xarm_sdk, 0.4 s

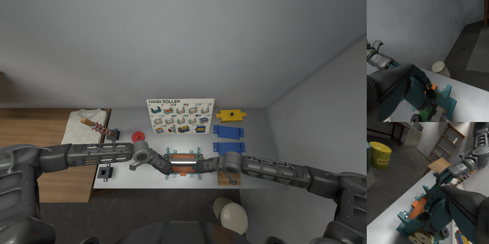R 222 -104 977, 0 1 -100, -9 100 1, 28, tips 15 25 124, 24 68 126, 6 68 125, -10 40 65. L 225 105 975, 0 0 -100, 53 85 0, 27, tips 15 -26 124, 24 -67 125, 6 -68 126, -10 -41 65. Base. Head 0 69. Camera 216 0 1722, 36 0 -93, 0 -100 0
right.set_servo_cartesian([221.9, -104.5, 976.7, 179.5, 0.2, -174.9])
right.set_gripper_position(246)
right.move_thumb(15.1, 25.3, 124.2)
right.move_index(23.5, 68.1, 125.7)
right.move_middle(6.2, 68.1, 125.1)
right.move_ring(-10.0, 40.3, 65.4)
left.set_servo_cartesian([224.9, 105.2, 975.3, -180.0, 0.0, 148.2])
left.set_gripper_position(236)
left.move_thumb(15.4, -25.8, 124.4)
left.move_index(23.8, -67.3, 125.3)
left.move_middle(6.4, -67.6, 125.7)
left.move_ring(-9.9, -40.6, 65.3)
base.move(0.0, 0.0, 0.0)
head.move(0.0, 68.8)

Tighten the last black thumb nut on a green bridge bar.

right.set_servo_cartesian([221.9, -104.7, 976.1, 179.6, 0.1, -138.6])
right.set_gripper_position(238)
right.move_thumb(15.1, 26.2, 124.2)
right.move_index(23.5, 68.6, 125.7)
right.move_middle(6.0, 67.3, 125.0)
right.move_ring(-10.5, 40.6, 65.3)
left.set_servo_cartesian([224.1, 105.0, 975.0, -179.7, 0.1, 184.3])
left.set_gripper_position(235)
left.move_thumb(15.3, -25.9, 124.4)
left.move_index(24.1, -66.8, 125.5)
left.move_middle(6.4, -67.5, 125.7)
left.move_ring(-10.0, -40.3, 65.2)
